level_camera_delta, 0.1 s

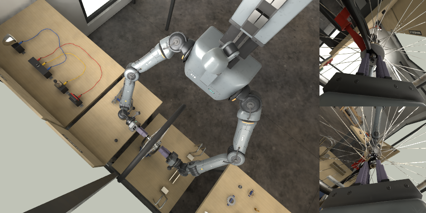R 51 1359 187, 75 0 -66, -28 -91 -32, 23. L 167 1358 87, -76 0 65, -43 -75 -50, 23. Base. Camera 1458, 11 95 28, 99 -11 0

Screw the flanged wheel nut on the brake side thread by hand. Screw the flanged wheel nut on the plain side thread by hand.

R500500500500500500500 L500500500501500500500 B500500500
